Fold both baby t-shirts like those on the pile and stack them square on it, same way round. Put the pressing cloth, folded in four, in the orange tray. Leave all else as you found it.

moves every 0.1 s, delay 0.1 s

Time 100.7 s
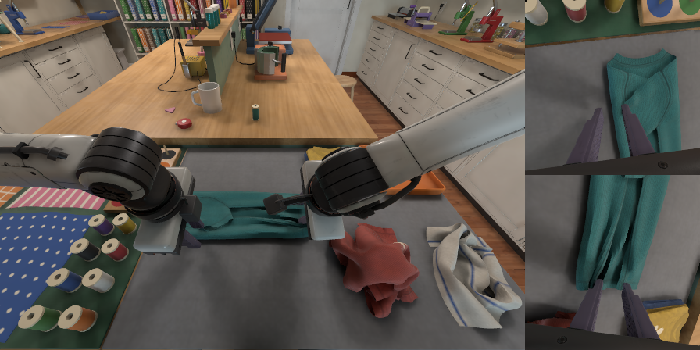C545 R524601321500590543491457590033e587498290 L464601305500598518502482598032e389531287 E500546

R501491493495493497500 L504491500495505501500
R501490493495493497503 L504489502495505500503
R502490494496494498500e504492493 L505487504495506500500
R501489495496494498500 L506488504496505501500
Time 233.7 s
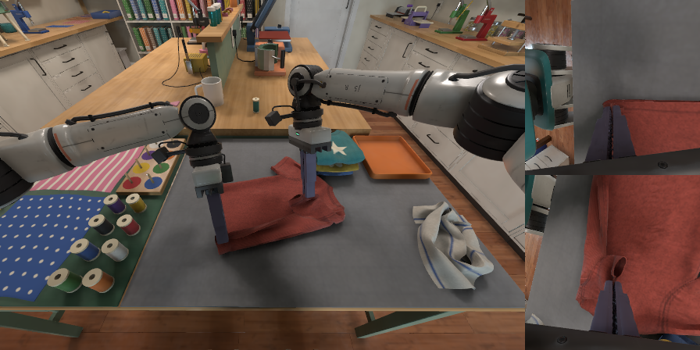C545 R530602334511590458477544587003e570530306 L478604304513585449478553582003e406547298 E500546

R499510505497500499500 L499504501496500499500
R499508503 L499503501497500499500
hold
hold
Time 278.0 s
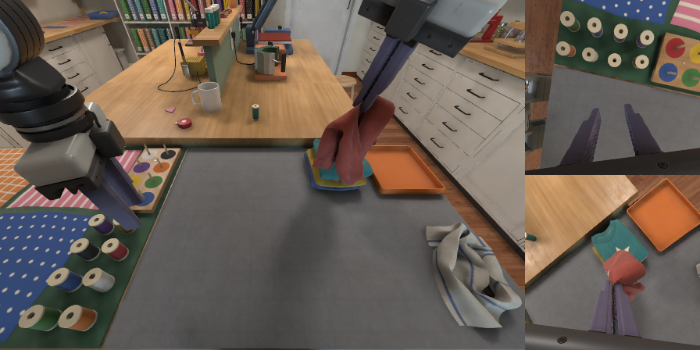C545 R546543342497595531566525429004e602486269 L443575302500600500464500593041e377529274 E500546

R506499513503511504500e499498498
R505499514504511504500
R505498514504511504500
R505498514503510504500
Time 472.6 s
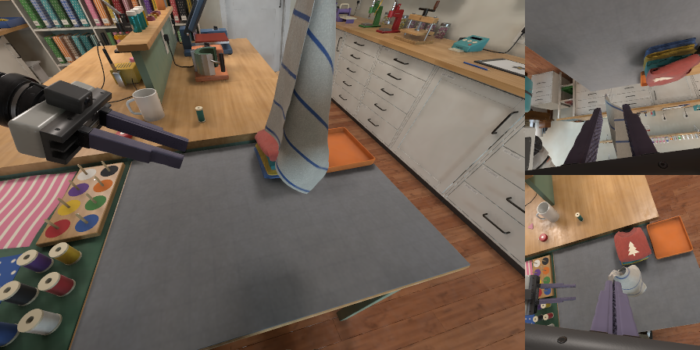C545 R514495324480591537596526490002e583475269 L469553321589546506492502600035e367531256 E500546

L523492520500506495500
L523491521500505495500
L523491521501505495500e518507532
L523491520501505495500e519515531
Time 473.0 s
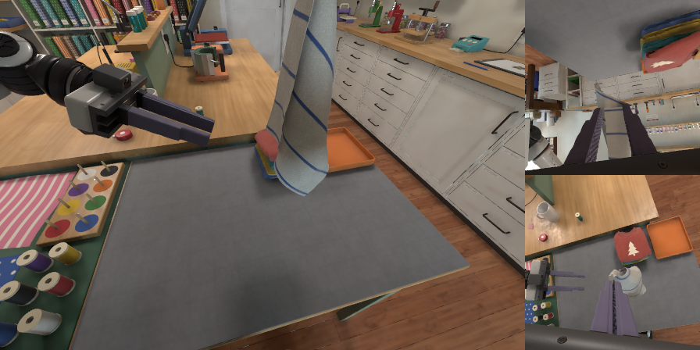C545 R514495324480591537596526490002e583475270 L480549330592539498502501600035e374532271 E500546

L523492520500505495500e522519532
L522492521500505495500e524517531
Re500498498 L522492520501505495500e528517529
L521491519501505495500e529517527
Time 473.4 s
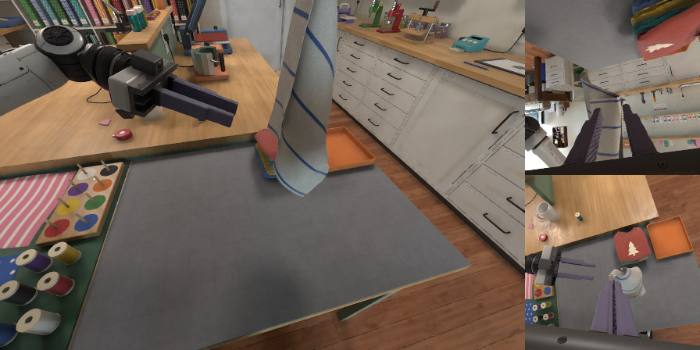C545 R514495324480591537596525490002e583475269 L489545339594532490511501599035e386539284 E500546

R500499500 L517493515500504496500e526513522
L512496511500503497500e519513513
L506498506
hold
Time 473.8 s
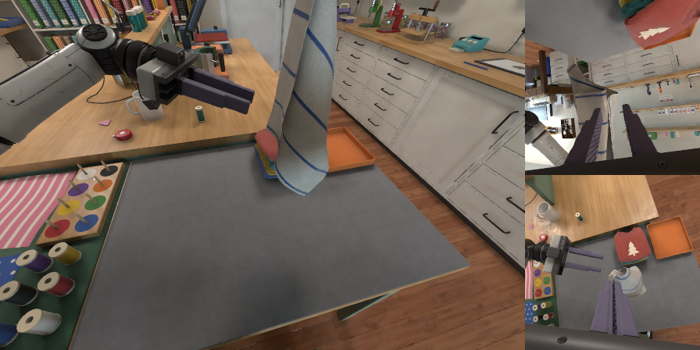C545 R514495324480591537596526490002e583475269 L495543344595528485516500599035e395545291 E500546

L500500500
hold
hold
hold
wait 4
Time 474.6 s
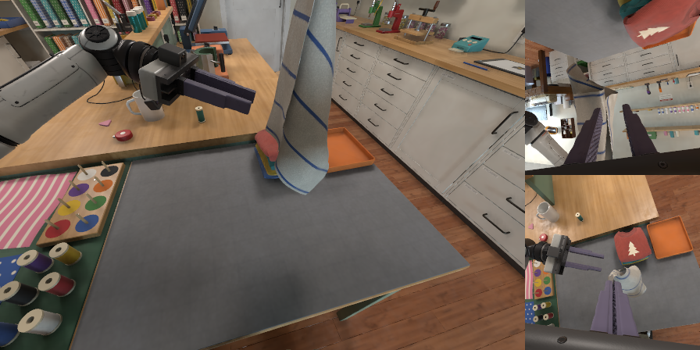C545 R514495324480591537596526490002e583475269 L495543344595528485515500599035e394545291 E500546

hold
hold
hold
hold
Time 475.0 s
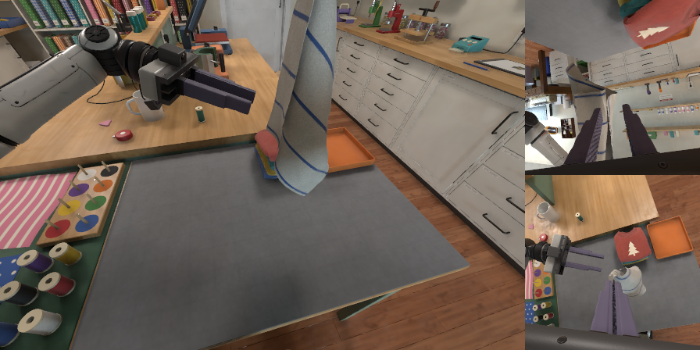C545 R514495324480591537596526490002e583475269 L495543344595528485515500599035e394545291 E500546

hold
hold
hold
hold
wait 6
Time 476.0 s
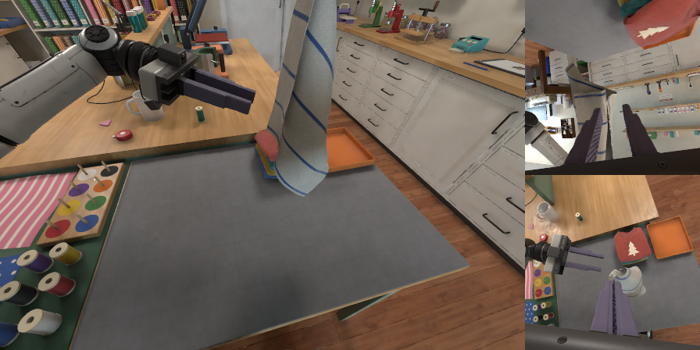C545 R514495324480591537596526490002e583475269 L495543344595528485515500599035e394545291 E500546

hold
hold
hold
hold
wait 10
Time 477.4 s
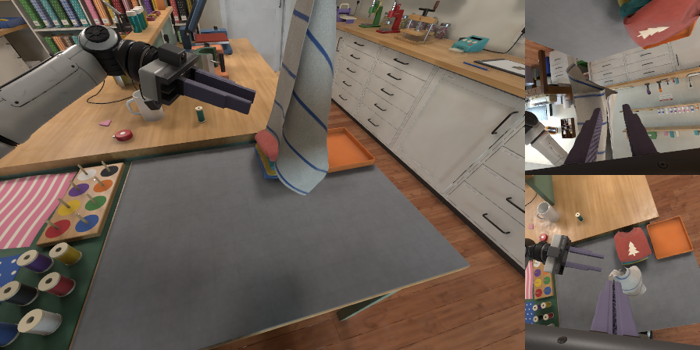C545 R514495324480591537596526490002e583475269 L495543344595528485515500599035e394545291 E500546

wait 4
R500500500500502500500 L500500499500499500500
R500501501500504500500 L500501498500498499500e497505498
R501501501500505500500 L500502497500498499500e496509496
R501501501500505500500 L500502497500497499500e495509495
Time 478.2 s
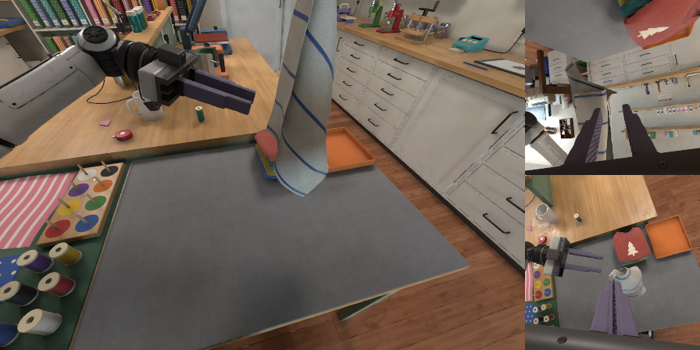C545 R514495324481591537596526486002e582474269 L495543344595527487514500599035e393546290 E500546

R502501501500507500500 L501502496500496499500e492506493
R502502501500508500500 L501503495500495499500e490505491
R501502502500509500500 L500504495500495499500
R501502502500509500500 L500503495500495499500
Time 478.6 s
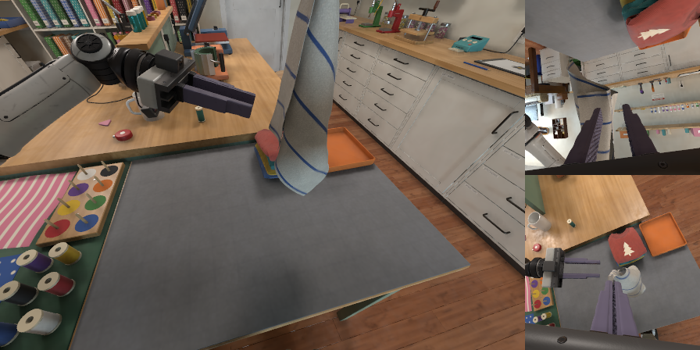C545 R515496325485591539594526476002e581473268 L495545342596526493507499600035e389549286 E500546

R502502502500509500500 L500503494500495499500
R502502502500509500500 L500503494500495499500
R502502502500510500500 L500504495500495499500
R502502502500510500500 L500504495500495499500
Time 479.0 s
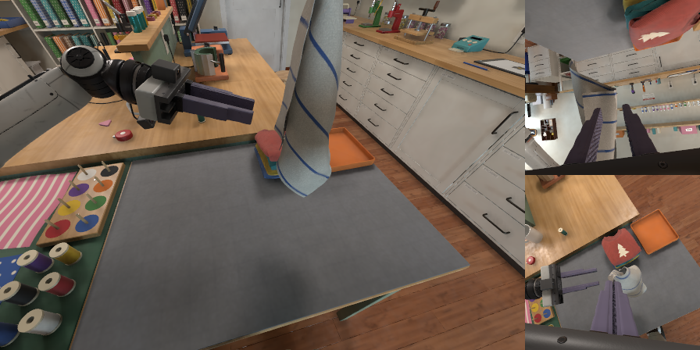C545 R516497326491591541589526463002e579472267 L495546339597525501499499600035e384550282 E500546

R502502502500509500500 L500503494500495499500
R502502502500509500500 L501503494501495499500
R502502502500510500500 L501504494500495499500
R502502502500510500500 L500504495500495499500
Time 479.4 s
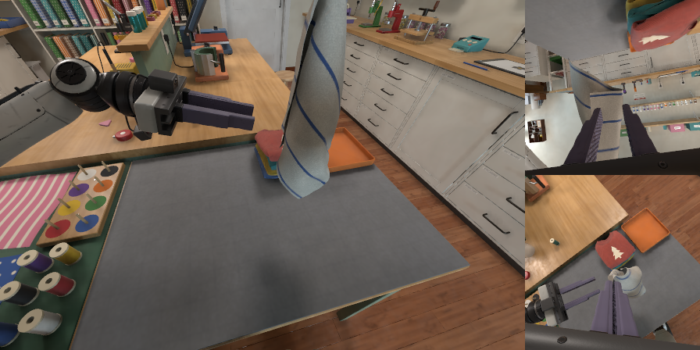C545 R517498327497591542583526450002e577471266 L496548337597523509491499600035e380551277 E500546

R501502501500509500500 L500503495500495499500
R502502501500509500500 L500503494500495499500
R502502502500509500500 L500504494500495499500
R502502502500509500500 L500504494500495499500
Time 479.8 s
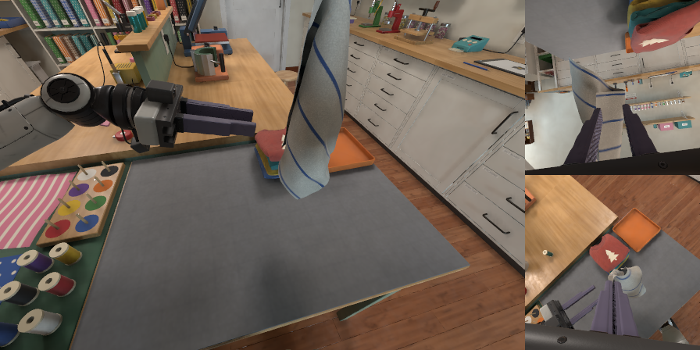C545 R517499327503591542575526439002e574470266 L496549334596522517483499599035e377551272 E500546

R502503501500510500500 L500503495500495499500
R502503501500510500500 L500503495500495499500
R502502501500509500500 L499504495501495499500
R501502501500509499500 L500504494501495499500
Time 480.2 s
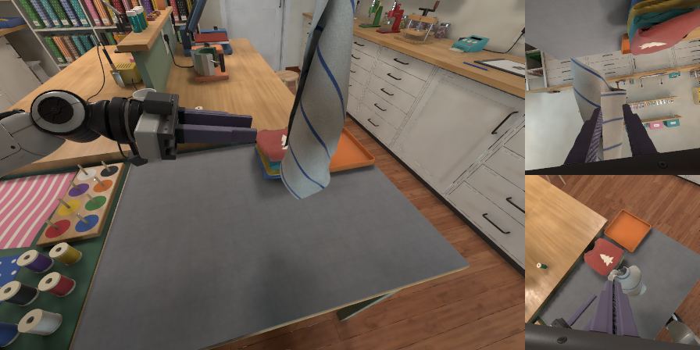C545 R518500328508591541565526429002e571470266 L496551332595520524476499597035e374550268 E500546

R502502501500510499500 L500503494500495499500
R502502502500510500500 L500503494500495499500
R502502501500509500500 L500503495500495499500
R502502501500509500500 L500504495500495499500
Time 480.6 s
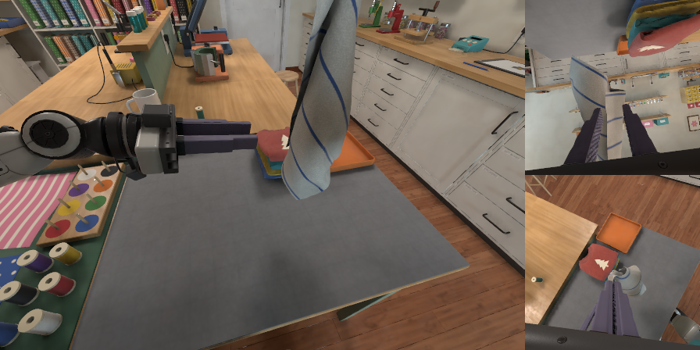C545 R519501329515591539554526420002e567469266 L496552329593518532468499595035e371548264 E500546

R501502501500509500500 L499504495500495499500
R501502501500509500500 L499503494500495499500e494485493
R502502501500509500500 L499503495500495499500e497483496
R502502501500509500500 L500502495500495499500
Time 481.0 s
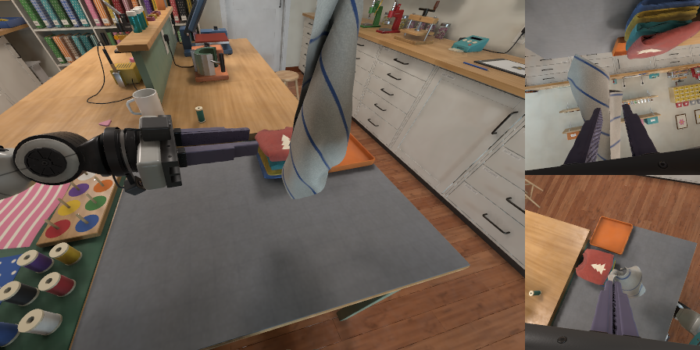C545 R520502329520591537543526413002e564469266 L495554327590517539460499592035e370542262 E500546

R501502501500507500500 L501503494500497499500
R501501501500506500500 L501502495500497499500e499507497
R501501501500505500500 L500502497500497499500
R501501500500504500500 L499501499500497499500
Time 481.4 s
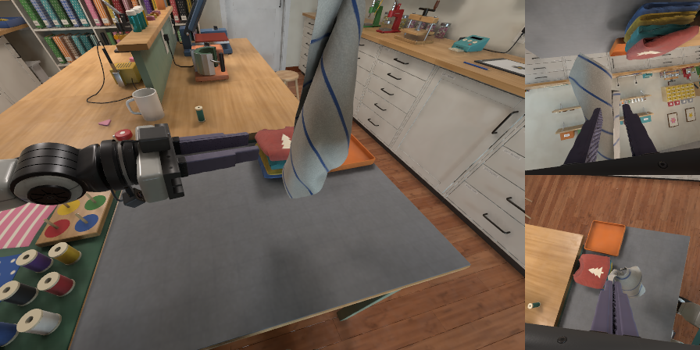C545 R520502330523591534533525409002e561469267 L495554325589515544456500590035e369543260 E500546

hold
hold
hold
hold
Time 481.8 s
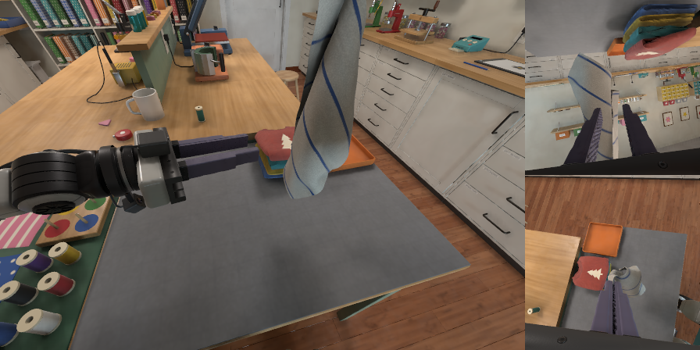C545 R520502329524591534531525408002e561469267 L495554325588515546454500589035e369545260 E500546

hold
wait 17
L504502501500499501500
L507502504500498501500
L510502507501496500500
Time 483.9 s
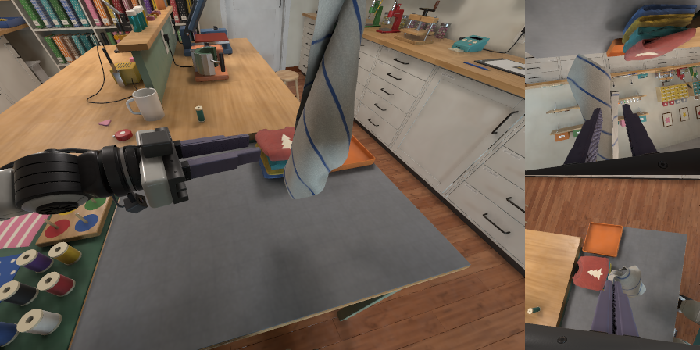C545 R520502329524591534531526408002e561469267 L497555325587515547453500588035e370548262 E500546

L512503509501494500500
L513503509501494500500
L513502509501495500497
L513503509501494500500
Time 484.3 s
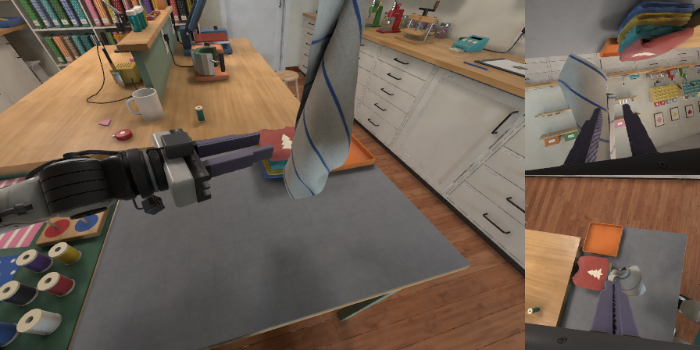C545 R520502329524591534531526408002e561469267 L502556329583515554446498584035e376559268 E500546

L512503509501494501500
L512502509500494501500
L513502509500494500500
L513503509501495500500
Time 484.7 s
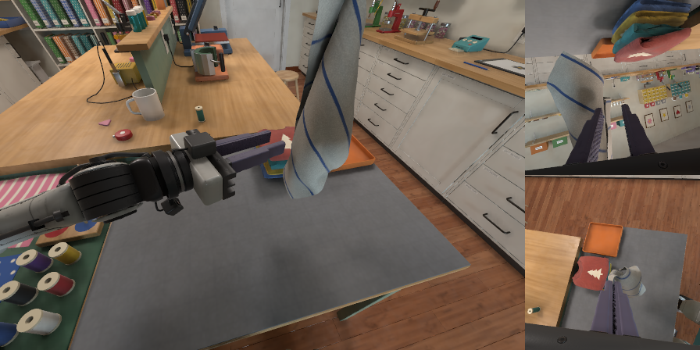C545 R520502329524591534531525408002e561469267 L508557333578515561438497579032e385568275 E500546

L512504509501495500500
L510503507501495500500
L508501505501496500500
hold
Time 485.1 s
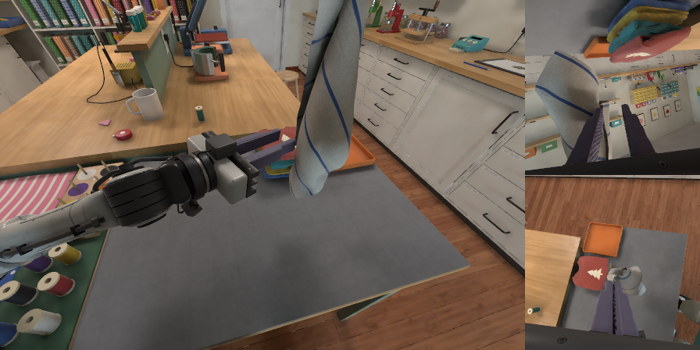C545 R520502329524591534531525408002e561469267 L512558337573514567433496574032e393574279 E500546

L501501500
hold
hold
hold
